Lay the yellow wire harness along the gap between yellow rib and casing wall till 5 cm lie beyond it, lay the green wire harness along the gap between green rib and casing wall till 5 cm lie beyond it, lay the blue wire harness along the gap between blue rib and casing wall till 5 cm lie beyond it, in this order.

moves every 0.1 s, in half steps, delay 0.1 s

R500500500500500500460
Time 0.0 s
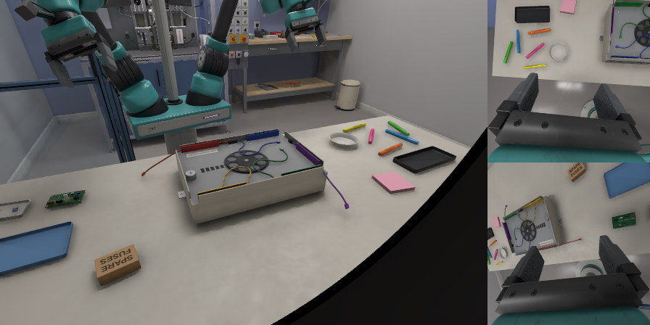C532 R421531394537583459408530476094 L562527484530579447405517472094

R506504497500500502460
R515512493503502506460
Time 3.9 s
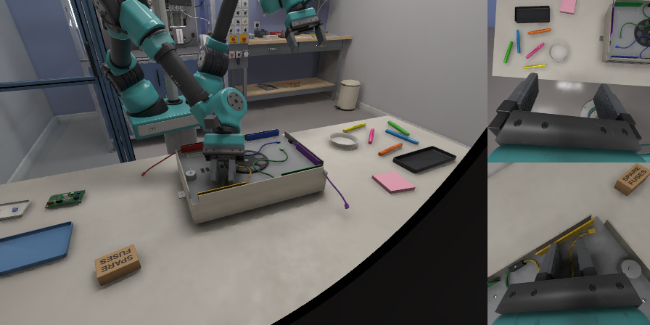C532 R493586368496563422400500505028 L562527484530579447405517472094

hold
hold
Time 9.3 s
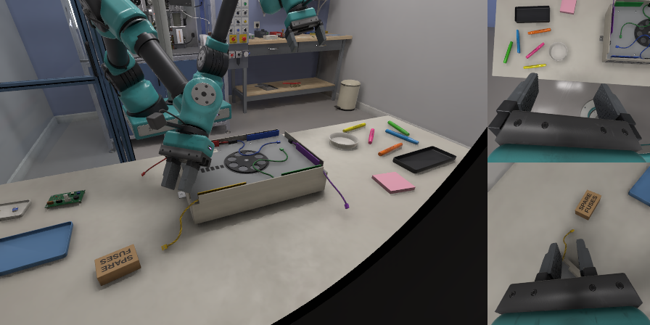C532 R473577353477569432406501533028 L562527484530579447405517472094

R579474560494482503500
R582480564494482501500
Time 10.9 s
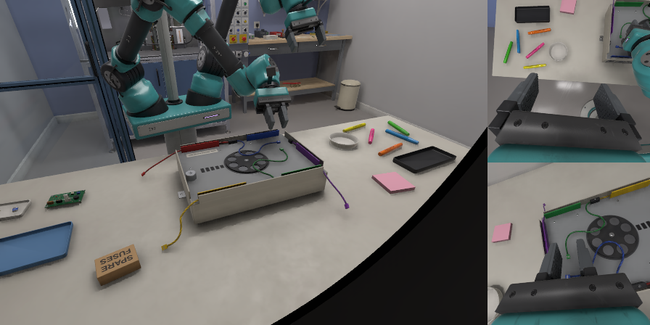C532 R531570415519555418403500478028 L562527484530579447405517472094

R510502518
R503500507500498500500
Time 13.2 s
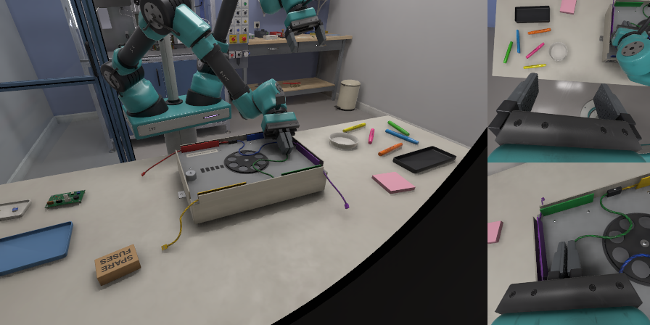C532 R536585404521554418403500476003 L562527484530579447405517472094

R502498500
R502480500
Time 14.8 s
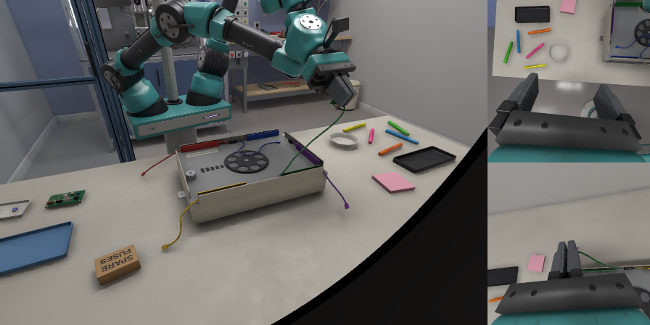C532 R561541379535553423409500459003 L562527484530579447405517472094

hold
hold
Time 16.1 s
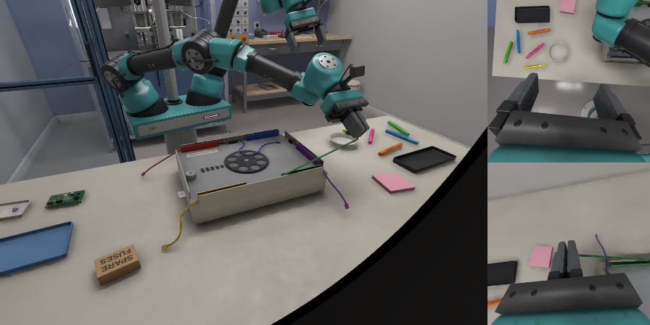C532 R577567388534553423409500459003 L562527483530579447405517472094

R513558516
R509542517
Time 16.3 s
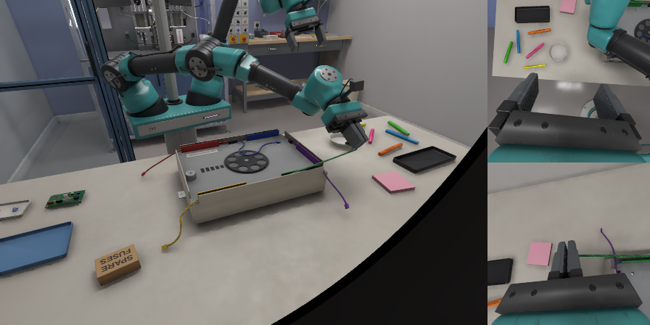C532 R578575389534553423409499459003 L562527483530579447405517472094

R504530520
R502522522
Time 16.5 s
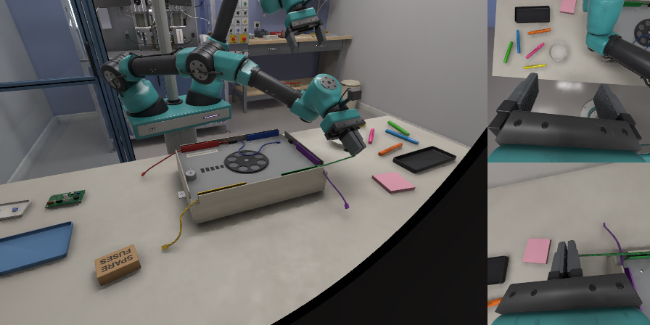C532 R579579391534553422409499460003 L562527483530579447405517472094

R503526514
R507534505
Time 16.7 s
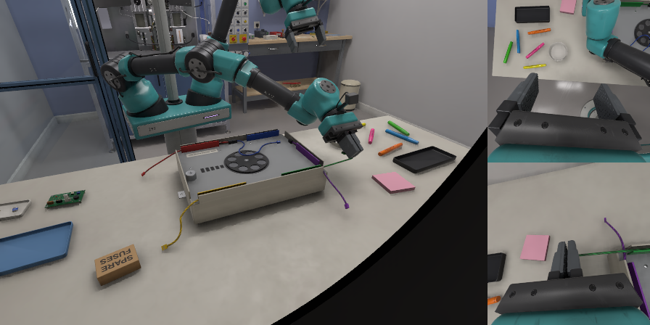C532 R578582393534553422409499460003 L562527484530579447405517472094

R509536502
R507530503
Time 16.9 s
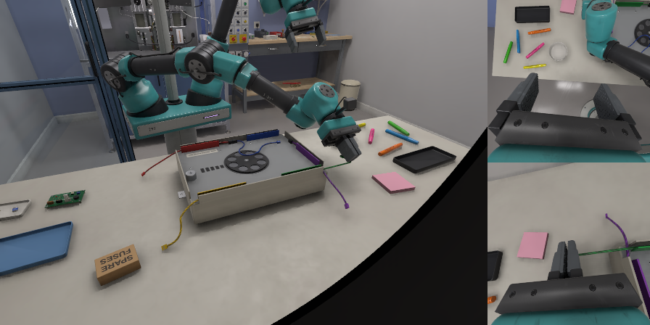C532 R578586393534553422409499460003 L562527484530579447405517472094

R507520503
hold
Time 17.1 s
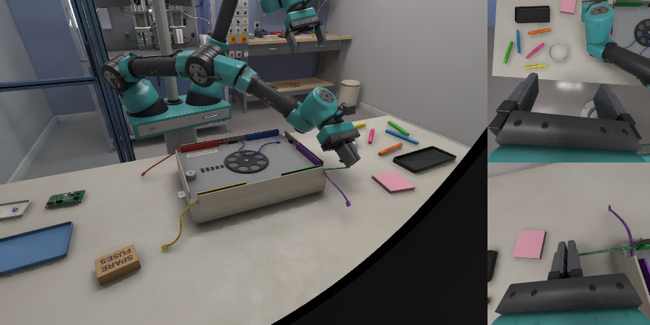C532 R578589392534553422408499460003 L562527484530579447405517472094

hold
hold
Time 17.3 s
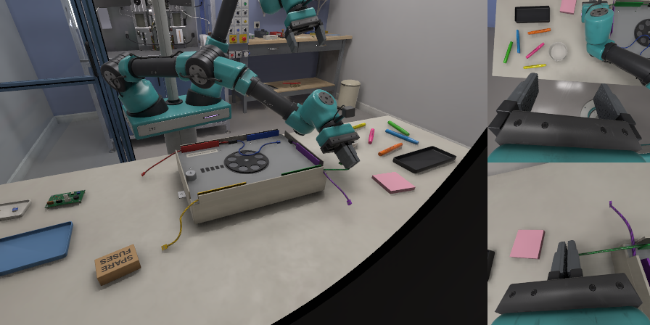C532 R578590392534553422408499460003 L562527484530579447405517472094

R509502506502498498525
hold
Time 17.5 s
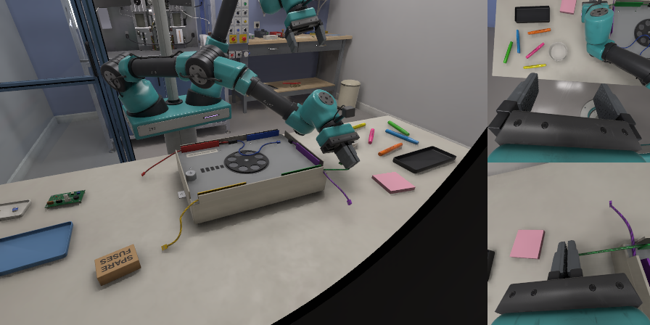C532 R578590392534553422408499460003 L562527484530579447405517472094

hold
R502500500 L500500500
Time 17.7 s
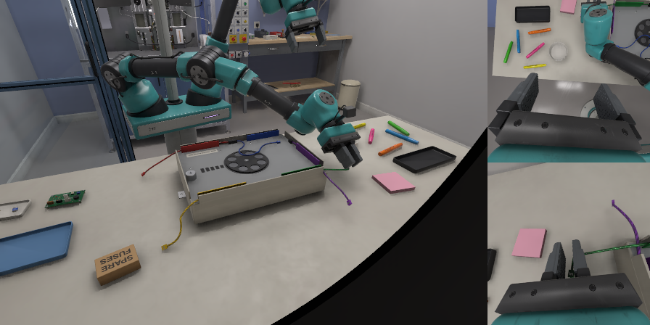C532 R579590393534553422409499459020 L562527484530579447405517472094

R500498500
R495488497500498502500
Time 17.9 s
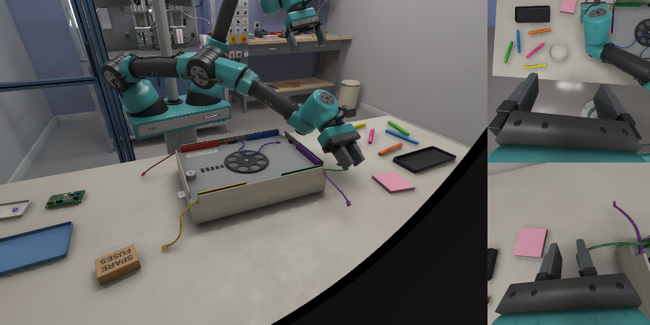C532 R579590393535553423409500459028 L562527484530579447405517472094

R488472492499496504500
R486462490501488506500 L500500500
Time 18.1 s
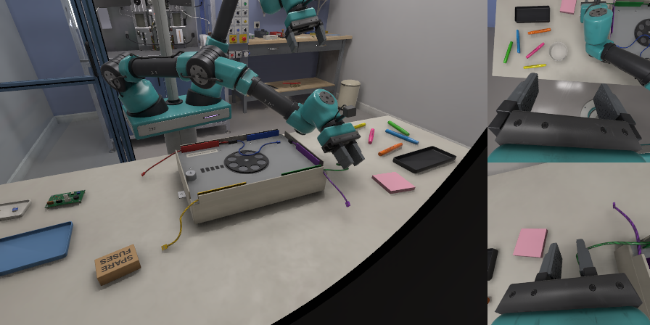C532 R579589393535553423409499459028 L562527484530579447405517472094

R486460490503478507500
R482464491504472509500
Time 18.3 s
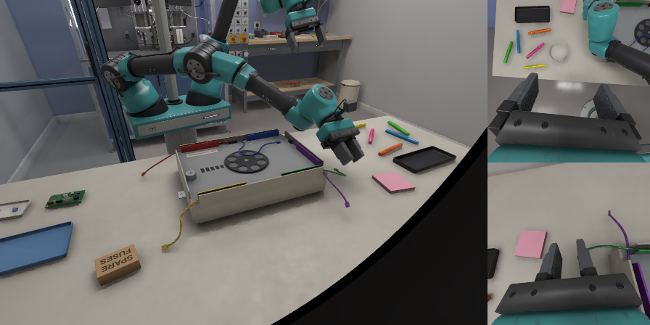C532 R577585392537554424411497455028 L562527484530579447405517472094

R478468492504468509500
R475476495504466509500
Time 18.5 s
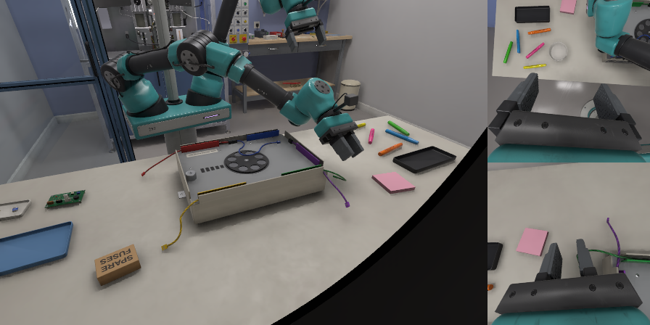C532 R576581391542556429416495446028 L562527484530579447405517472094

R471480499504464509500
R466484504503464507500
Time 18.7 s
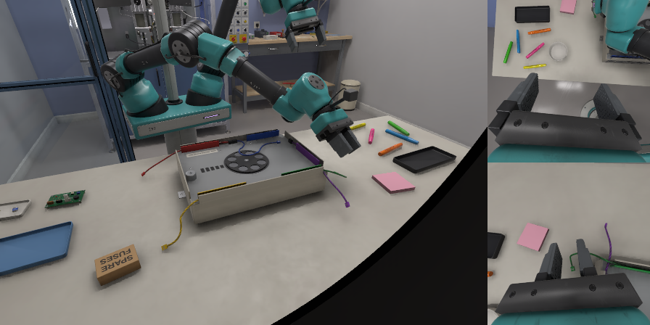C532 R573578390549559436424493436028 L562527484530579447405517472094

R463486509503464506500
R460488514503464506500
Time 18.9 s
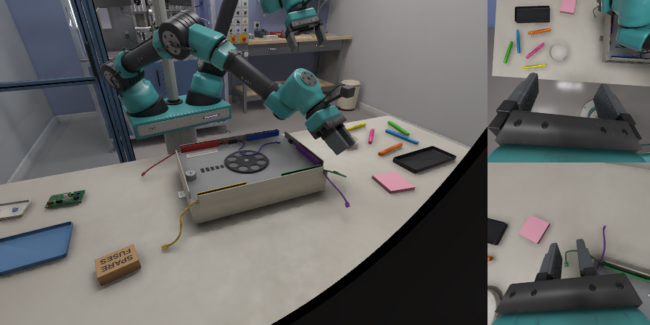C532 R570576391555561443433492426028 L562527484530579447405517472094

R456490517503464506500
R453490521505464503500
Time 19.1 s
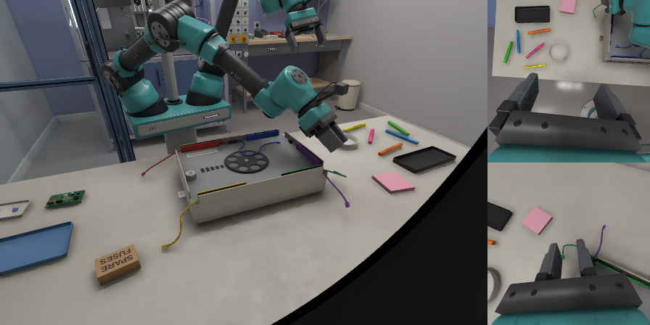C532 R565575392561563452444491418028 L562527484530579447405517472094

R450492526505464503500
R450492528504466501500
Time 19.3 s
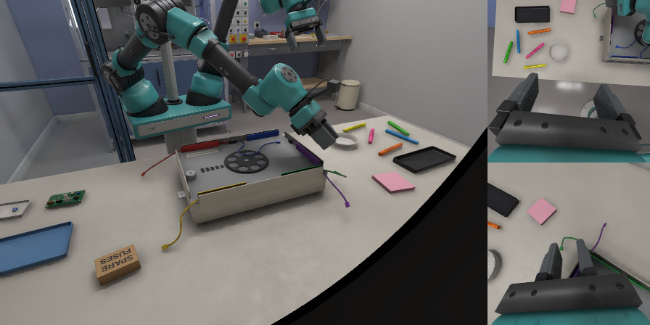C532 R560574394566564461456491411028 L562527484530579447405517472094

R454494527504470501500
R455496529504472499500
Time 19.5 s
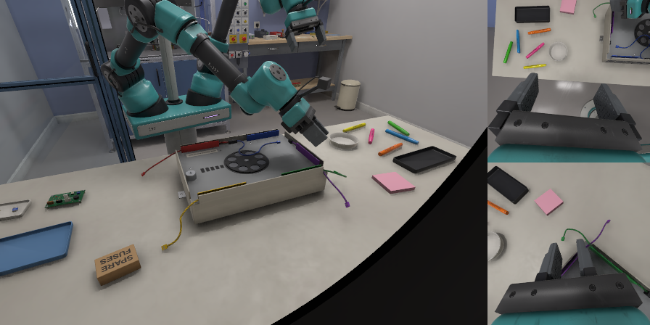C532 R555573397570565471468492406028 L562527484530579447405517472094

R448496537504470497500
R439492542503466495500
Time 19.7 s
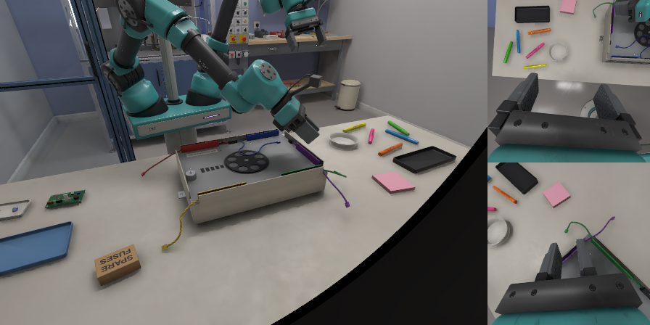C532 R550572400573566479478494403028 L562527484530579447405517472094

R434490547505464495500
R430494550505466495500
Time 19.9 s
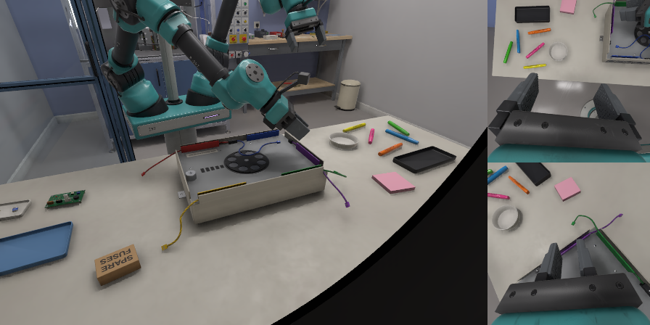C532 R544571405576564489490495401028 L562527484530579447405517472094

R433494554505468493500
R435494551507470493500
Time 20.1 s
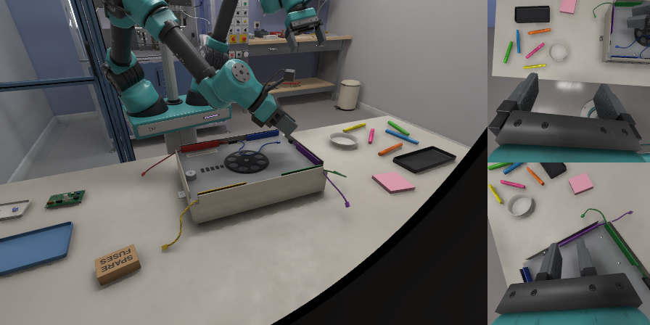C532 R537570410578563500503497400028 L562527484530579447405517472094

R447498543507474493500
R456502535505480493500
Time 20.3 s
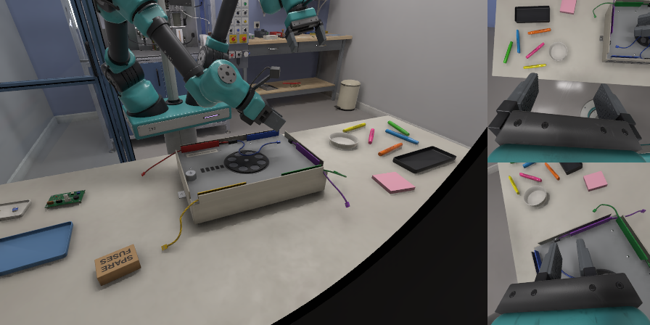C532 R529569416579560510514498401028 L562527484530579447405517472094

R468508526503486495500
R481510516502490498500
